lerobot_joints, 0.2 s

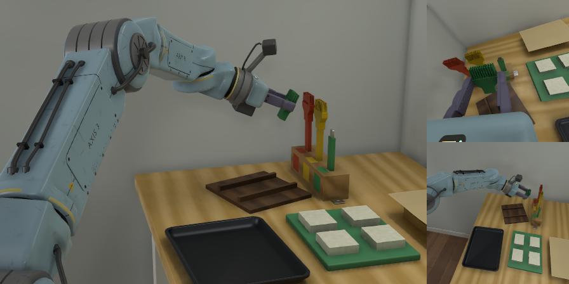R joints -11 56 -12 56 -82 63 -96, 823 -76 188, 50 -77 -40, -85 -53 -3, 42. Torso joints 453. Camera -421 -431 528, 88 36 -31, 37 -93 -1
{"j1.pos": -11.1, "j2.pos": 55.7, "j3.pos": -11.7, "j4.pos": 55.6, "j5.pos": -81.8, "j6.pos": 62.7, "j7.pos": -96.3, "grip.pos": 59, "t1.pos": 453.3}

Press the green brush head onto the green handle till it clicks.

{"j1.pos": -11.4, "j2.pos": 57.8, "j3.pos": -18.2, "j4.pos": 57.8, "j5.pos": -89.7, "j6.pos": 57.3, "j7.pos": -85.3, "grip.pos": 45, "t1.pos": 453.3}
